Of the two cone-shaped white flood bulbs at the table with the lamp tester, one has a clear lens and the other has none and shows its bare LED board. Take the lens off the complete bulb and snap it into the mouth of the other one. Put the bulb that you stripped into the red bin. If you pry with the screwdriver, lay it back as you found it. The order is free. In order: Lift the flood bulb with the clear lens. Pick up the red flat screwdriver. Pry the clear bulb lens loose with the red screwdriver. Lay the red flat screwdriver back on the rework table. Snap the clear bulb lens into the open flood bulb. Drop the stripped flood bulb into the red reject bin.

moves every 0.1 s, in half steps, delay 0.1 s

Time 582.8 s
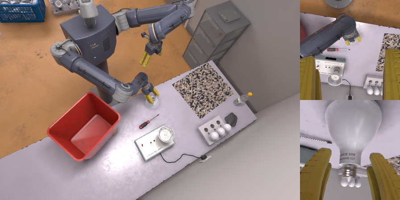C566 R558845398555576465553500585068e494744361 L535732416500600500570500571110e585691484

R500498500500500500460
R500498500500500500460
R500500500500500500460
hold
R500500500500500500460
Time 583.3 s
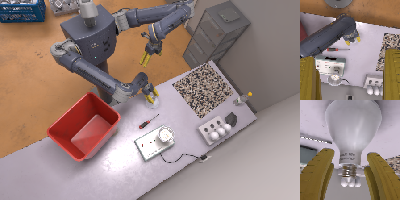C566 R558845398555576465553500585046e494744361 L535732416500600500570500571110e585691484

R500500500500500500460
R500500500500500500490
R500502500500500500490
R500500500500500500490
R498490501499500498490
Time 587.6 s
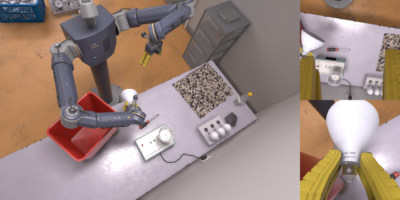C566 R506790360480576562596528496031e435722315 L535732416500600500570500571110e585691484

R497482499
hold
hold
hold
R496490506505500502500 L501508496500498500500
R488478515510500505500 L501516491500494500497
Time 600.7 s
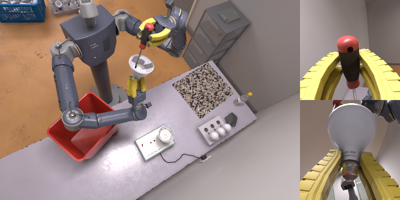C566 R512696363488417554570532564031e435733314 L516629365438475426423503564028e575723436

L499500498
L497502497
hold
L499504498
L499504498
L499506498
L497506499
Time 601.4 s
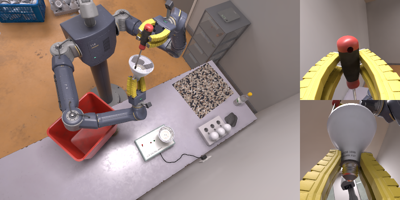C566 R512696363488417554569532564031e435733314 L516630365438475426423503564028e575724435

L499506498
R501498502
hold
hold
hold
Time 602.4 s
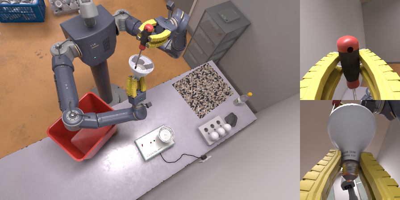C566 R512696363488417554569532565030e435733314 L516630365432475431428505569028e574724434

L498506501497512497500
R500498500501492502500 L496504501
R500498500503486503500 L497502499
R500498500504482505500 L499500496
R498498501504482505500
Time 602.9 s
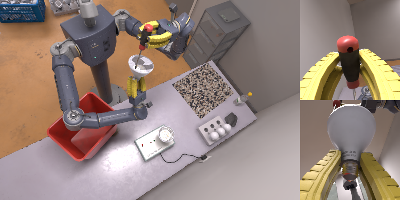C566 R512696363486416552566531568031e437734314 L515631365425476439435509576028e572725431

R498498501502480506500e510494505 L497500499
R500498500502480506500e512494504 L497500497
R500498500504482505500e512496504
R500498500504482505500
R500498500502482506500 L499500498
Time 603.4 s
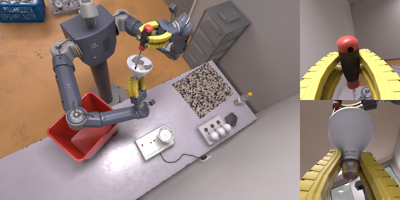C566 R512696363481414547552531579031e440734316 L515630365425476439435509576028e572724431

R499498498502482506500
R500498500503488503500
L498502501
L500504500
R500500500 L499504498
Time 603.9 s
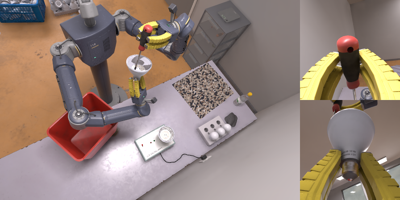C566 R512696363478412543542531585031e442735316 L515630365425476439435509576028e571725431

hold
R500498500 L500502500
hold
hold
L500502500501492504500
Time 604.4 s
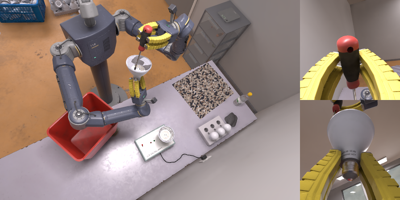C566 R512696363478412542542531585031e442735316 L515631365425476439435509576028e571725431

L500502500502486506500
L501502502502482506500
L503502501501482504500
L503502501501482504500
L501502502501482504500
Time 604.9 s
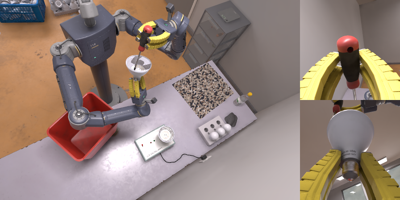C566 R512696363478412542542531585031e442735316 L515631365433473430427505568028e574726434

L498502505499482503500
L494502506497484497500
L487500506495490491500
L483500506495494487500
L481502507495494487500
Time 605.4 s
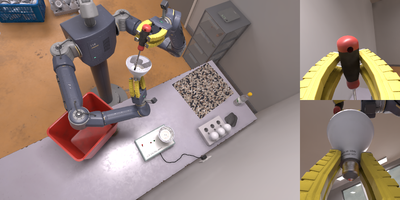C566 R512696363478412542542531586031e442735316 L514632366444472422418506557028e577725438

L481502507495494487500
L489502504497498491500
L496502501
hold
hold
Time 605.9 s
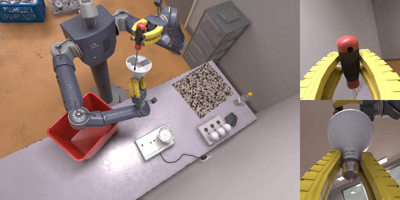C566 R512696363479412542542531586031e442735316 L510632367444475421417515555028e577722439

L491496480514494493500
L483492457528492488500
L477490451533492486500
L482496453531494487500
L487502456532496489500
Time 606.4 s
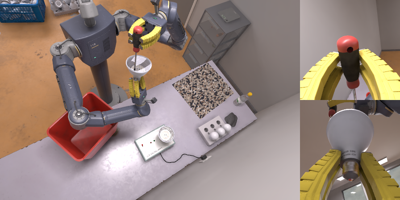C566 R512696363478412542542531586031e442735316 L507630361445491417417512554028e574709440

L487504456530496490500
L485508457530496490500
L485510457530496488500
L485512457530496490500
L487514458530496490500
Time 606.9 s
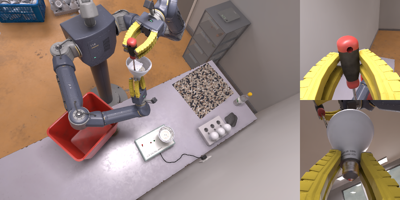C566 R512696363478412542541531586031e442735316 L504632349448521417416505554028e564689439

L487514462530496488500
L489512468526496489500
L493504479515498495500
L497492492
L506484511492500503500
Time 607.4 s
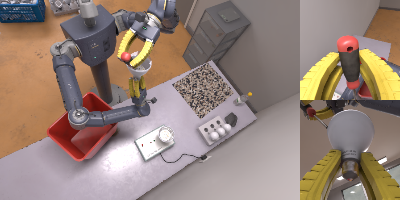C566 R511696363478412543542531585031e442735316 L501635340452544424415499553028e549676436

L504478524485500505500
L511482537477502508500
L515488543475502509500
L516498541475502509500e559560511
L511504532479504507500
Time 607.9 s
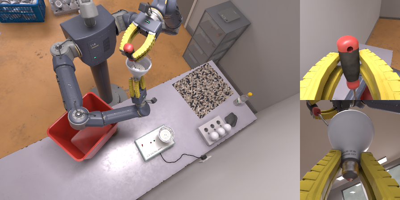C566 R512696363479412543542531585031e442735316 L503631347451531419415502553028e558682440

L507510521483504506500
L508510516487502505500
L504506511
hold
hold
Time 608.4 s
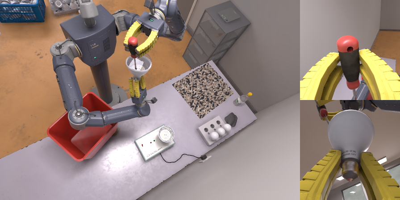C566 R512696363479412543542531585031e442735316 L505632353448517416416506553028e567693441

L499488504
L502474512
L509460526
L520454540
L537454559
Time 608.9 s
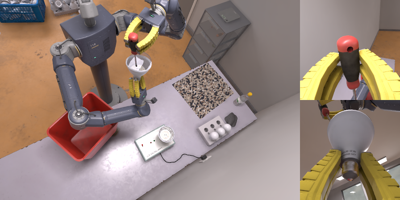C566 R512696363478412543542531585031e442735316 L506628355448517416416506554028e566690442

L545462575
L557476584
L561494585
L558520571505502496500
L551544556508504493500
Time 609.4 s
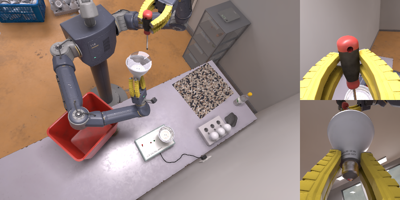C566 R512696363479412543542531585031e442735316 L518620374448517416415506553028e573686456

L540572537512504492500e536540532
L535594522515504488500
L531610510516504486500
L528614507518504485500
L527616510518504485500
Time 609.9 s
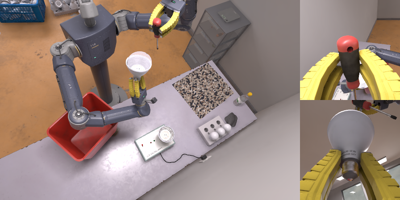C566 R512696363479412543542531585031e442735316 L529640383448529420418508556028e583698466

L529616509518504485500
L529616509518504485500
L529614509519504487500
L529614509518504485500
L529614509518504485500e517546524
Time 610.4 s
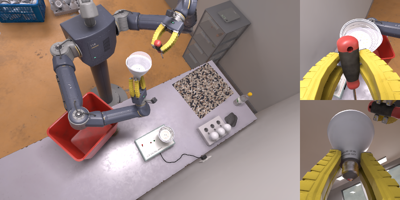C566 R512696363479412543542531585031e442735316 L536670385450547427420509560028e590711474

L529614509518504485500
L528616507518504485500
L529616509518504485500
L527616510518504485500
L529614509518504485500
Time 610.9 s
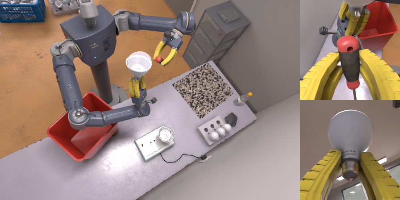C566 R512696363479412543542531585031e442735316 L543700387455563437424509564028e594723481

L529614509518504485500
L529614509518504485500
L525614506516504486500
L521612499516504486500
L514610491517504488500
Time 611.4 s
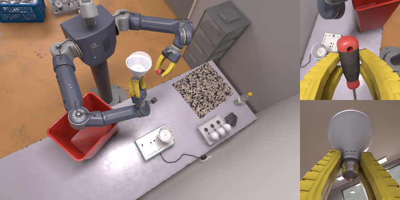C566 R512696363479412543542531585031e442735316 L550730389462577449427509568028e596732488

L505610477517502488500
L495610468514502487500
L489608462512502487500
L487606458512502487500
L489608455513502489500
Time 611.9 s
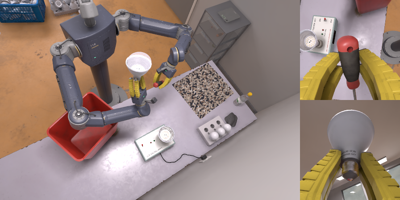C566 R512696363478412543542531585031e442735316 L551758383469587461430507571028e596739482

L488608453513504489500
L487606456512502487500e483538440
L487606456512502487500
L487606456512502487500
L487606456513502489500
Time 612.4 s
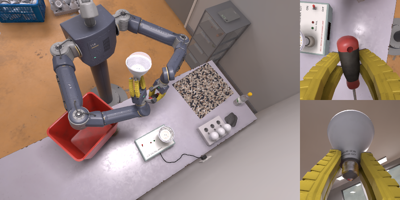C566 R512696363478412543542531585031e442735316 L548786372477593473433505574028e592748467

L487606456512502487500
L487608456512504487500
L487608456511504488500
L487606456511502490500
L487606456512502487500
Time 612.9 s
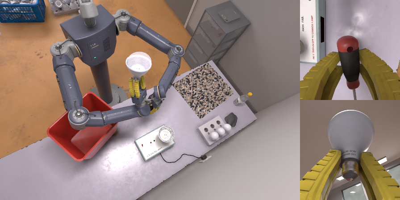C566 R512696363478412543542531585031e442735316 L544815360486598485436503576028e584757450

L487606456512502487500
L487606458511502488500e442548436
L491602461509502490500e439552441
L491600467507502491500e442550450
L491594475506502494500e446548461
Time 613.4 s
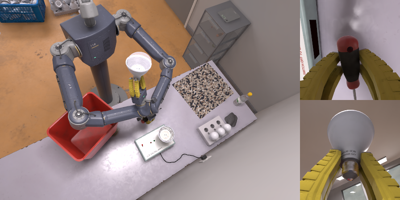C566 R512696363478412543542531585031e442735316 L541842349495600496437500578028e570768433

L495584487502502495500
L498574494501500497500
L501558497
L502544499
L500528500
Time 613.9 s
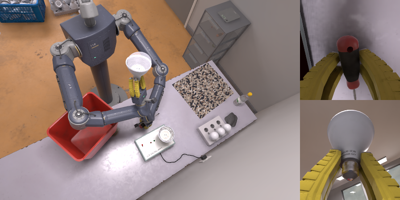C566 R512696363478412543542531585031e442735316 L540863346498600500438499579028e559779426

L500514500
L500504500
hold
hold
hold
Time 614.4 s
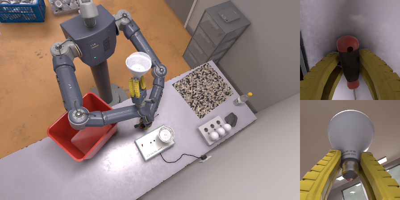C566 R512696363478412543542531585031e442735316 L540867346498600499438499579028e558782426

L500500500500500500517
hold
hold
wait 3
L502494499
L502482499
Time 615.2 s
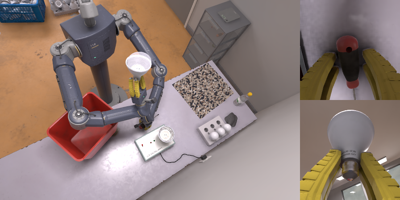C566 R512696363478412543542531585031e442735316 L540867346498600499438499579047e558781426

L501460502500498500500
L498438507499496504500
L498418511499490509497
L498404520498484513500
L497396527498478518500e551466544
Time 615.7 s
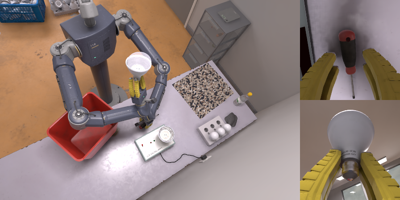C566 R512696363479412543542531585031e442735316 L540855347496600498435499576047e564775429

L496394531497474522500
L495396534496470525500
L495396534497468527500
L493396536497468527500
L493394536497470527500
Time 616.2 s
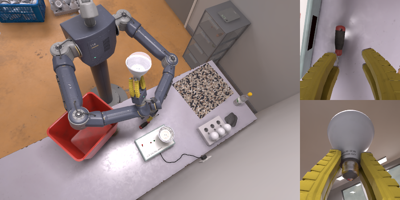C566 R512696363479412543542531585031e442735316 L539828355479597491420488559045e577767442

L495394535497470527497
L495394535497468527500e530498555
L495396535496468525500
L493396536494470525500
L495396534495470527497
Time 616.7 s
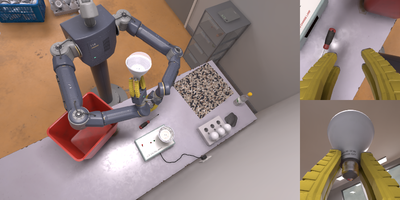C566 R512696363479412543542531585031e442735316 L538801364463590479411472536043e586765457

L495396534497470527500
L495396534497470527500
L495394534496470525500
L495396534496470525497e509502533
L495394534496470525500
